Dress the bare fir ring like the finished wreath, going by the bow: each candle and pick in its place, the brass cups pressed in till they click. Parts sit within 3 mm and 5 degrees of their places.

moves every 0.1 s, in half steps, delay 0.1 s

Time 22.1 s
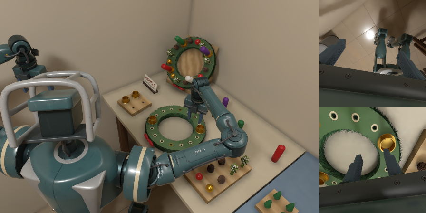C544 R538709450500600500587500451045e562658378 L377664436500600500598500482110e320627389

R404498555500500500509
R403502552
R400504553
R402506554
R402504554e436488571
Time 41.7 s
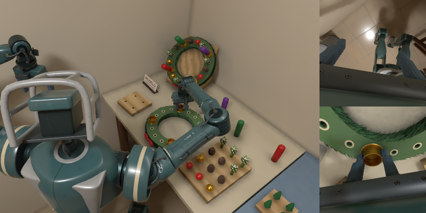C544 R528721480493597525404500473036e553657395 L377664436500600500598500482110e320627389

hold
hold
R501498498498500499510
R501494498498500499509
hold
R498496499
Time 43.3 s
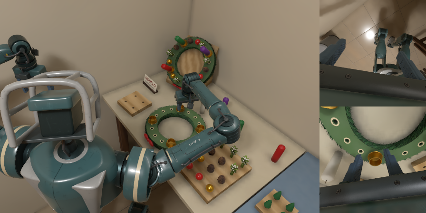C544 R533708460495598519404500473045e561653379 L377664436500600500598500482110e320627389

R523492396489500498500e529520424
R523492396488500497500e526526422
R523492396488500497500e521532426
R523490396488500497500e518536424 L500500500
R523490396488500497500
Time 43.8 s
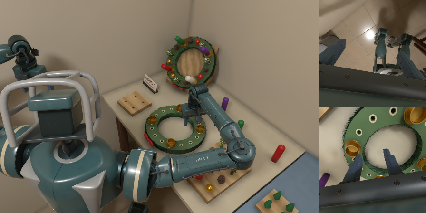C544 R539705432498599510404501473045e568660357 L377664436500600500598500482110e320627389

R522492398488500500500
R524494399488500500500
R524496399489500498500
R520504409490500496500
R516514427492498497500
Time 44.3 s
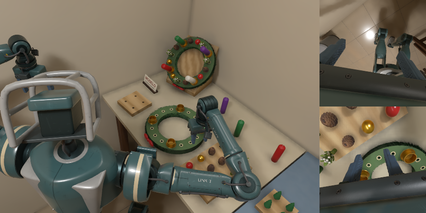C544 R545704406500600502404500473045e568677339 L377664436500600500598500482110e320627389

R511520453
R507522478497500501500
R503516492
hold
hold
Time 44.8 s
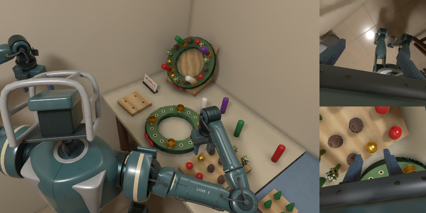C544 R547708399500600500404500473045e566683333 L377664436500600500598500482110e320627389

hold
R502520501
R506540502
R504554500e494502480
R502558501e494502480
R500544500
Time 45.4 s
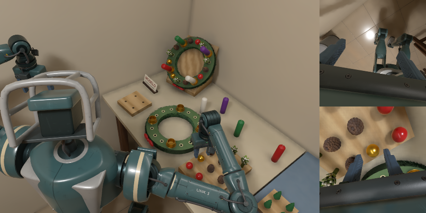C544 R548717399500600499404500473045e565684329 L377664436500600500598500482110e320627389

R500524500
R500512500
hold
hold
R500498500500502500482
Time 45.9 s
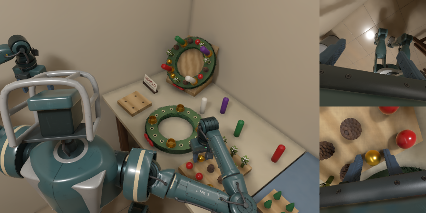C544 R548722400500600500404500473045e565684328 L377664436500600500598500482110e320627389

hold
hold
hold
hold
hold
R500492500500500500496
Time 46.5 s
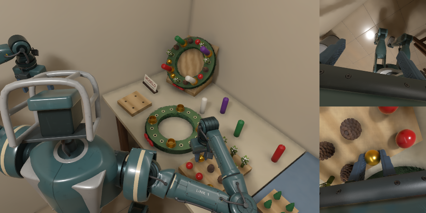C544 R548722400500600500404500474030e565684328 L377664436500600500598500482110e320627389

R500480500
R500466500
R496452502
R484444514
R466444528
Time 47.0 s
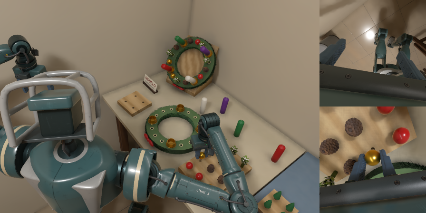C544 R547714400500600500404500474030e566681332 L377664436500600500598500482110e320627389

R444456547
R425472561
R417488568
R417498568
R417502568502500501500e484434596
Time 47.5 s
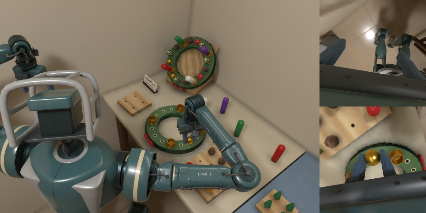C544 R529705414500600499404500473030e568664355 L377664436500600500598500482110e320627389

R415504569e473434599
R417502568503500499500
R415506569
R417508568
R417512568
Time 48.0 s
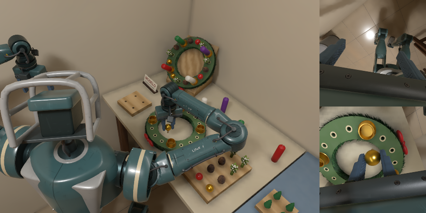C544 R506706433501600499404500473030e558650383 L377664436500600500598500482110e320627389

R429520559
R444530547
R468532527
R488530511e490504515
R501518503
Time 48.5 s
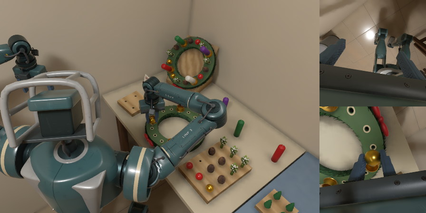C544 R491713444500600499404500473030e549649397 L377664436500600500598500482110e320627389

hold
hold
R500500500
R500502500
R501506498
R501508498
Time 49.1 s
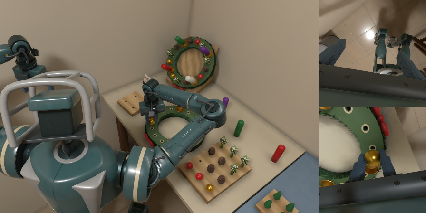C544 R491715444500600500404500473030e549649397 L377664436500600500598500482110e320627389

R501510498
R500510500
R500510500
R500510500
R500512500
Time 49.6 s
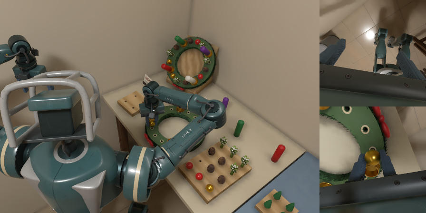C544 R491718444500600500404500473030e549650398 L377664436500600500598500482110e320627389

R500512500
R500510500
R500508500
R500510500
R500510500
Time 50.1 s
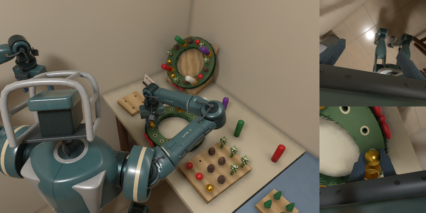C544 R491720444500600500404500473030e549652398 L377664436500600500598500482110e320627389

hold
hold
R498502499500500500510
R498502499500500500508
hold
hold
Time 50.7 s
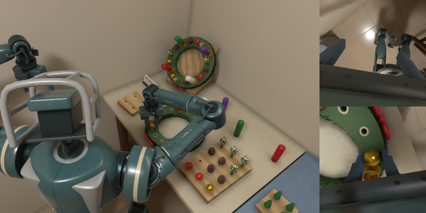C544 R491721444500600500404500473038e549652398 L377664436500600500598500482110e320627389

R502498501
R502492501
R500482500
R498468499
R502458497
